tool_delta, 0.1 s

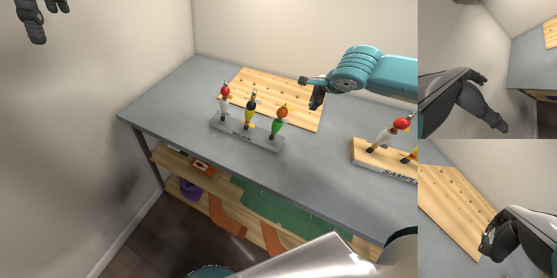R 337 379 458, 3 100 5, 41 -6 91, 1, tips 17 34 107, 18 56 108, 6 44 65. L -224 82 291, -14 99 -2, 27 2 -96, 96, tips 15 12 123, 21 -106 124, 4 -106 125. Base. Head -19 50. Camera 1328, 0 77 64, 100 0 0

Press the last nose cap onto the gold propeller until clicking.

R510485484500502481499t501504497i501495497m500500499 L500500500 B500500500 E501500
